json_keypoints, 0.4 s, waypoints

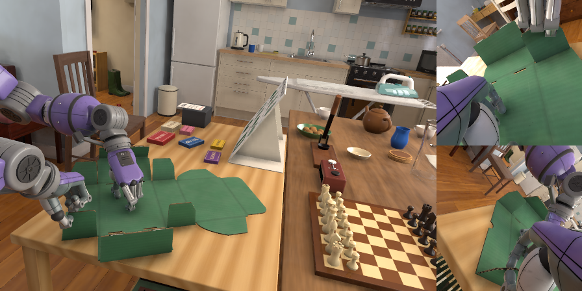R 406 -116 827, 30 0 -95, 22 97 8, 0, tips 18 38 105, 20 54 107, 7 43 71, -10 40 63. L 506 2 779, 2 0 -100, -36 93 0, 29, tips 16 -16 107, 16 -77 107, 6 -44 74, -10 -40 66. Base. Camera 472 -700 1230, 33 87 -36, 94 -32 11
{"right": {"points": [369.5, -116.1, 941.2, 403.8, -125.3, 826.2, 408.2, -105.8, 827.7], "thumb": [18.0, 38.4, 105.2], "index": [20.2, 53.5, 107.3], "middle": [6.5, 43.2, 71.3], "ring": [-9.8, 40.3, 62.9]}, "left": {"points": [503.9, 2.1, 899.0, 497.2, 25.2, 779.0, 514.7, -20.4, 779.2], "thumb": [16.1, -16.3, 106.6], "index": [16.2, -76.8, 107.3], "middle": [6.3, -43.6, 74.5], "ring": [-10.0, -40.5, 66.3]}, "base": [0.0, 0.0, 0.000]}

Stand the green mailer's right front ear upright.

{"right": {"points": [387.6, -112.1, 950.3, 421.6, -121.7, 835.2, 426.2, -101.7, 836.7], "thumb": [18.8, 46.0, 101.5], "index": [20.4, 45.6, 102.3], "middle": [6.6, 43.3, 66.2], "ring": [-9.8, 40.3, 58.8]}, "left": {"points": [503.5, 2.3, 887.4, 495.5, 26.2, 767.4, 513.9, -20.9, 767.5], "thumb": [16.1, -16.1, 106.8], "index": [16.2, -77.8, 109.3], "middle": [6.4, -43.7, 73.9]}, "base": [-0.1, -0.2, -0.001]}
